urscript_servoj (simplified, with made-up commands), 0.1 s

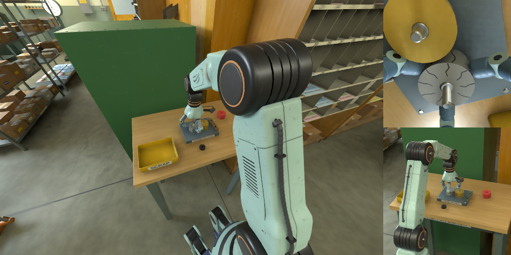R joints 16 15 96 4 58 -133, 456 -132 39, 0 0 -100, -42 91 0, 48, tips 0 -33 137, 27 16 133, -28 16 134. Torso joints 151. Camera 50 164 525, 59 -41 -70, -57 -82 0
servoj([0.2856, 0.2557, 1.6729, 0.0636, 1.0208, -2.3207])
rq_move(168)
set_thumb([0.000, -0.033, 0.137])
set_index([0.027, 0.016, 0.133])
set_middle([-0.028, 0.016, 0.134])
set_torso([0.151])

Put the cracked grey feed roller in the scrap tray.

servoj([0.2874, 0.2397, 1.6543, 0.0631, 1.0553, -2.3204])
rq_move(197)
set_thumb([0.000, -0.028, 0.136])
set_index([0.018, 0.011, 0.130])
set_middle([-0.019, 0.010, 0.130])
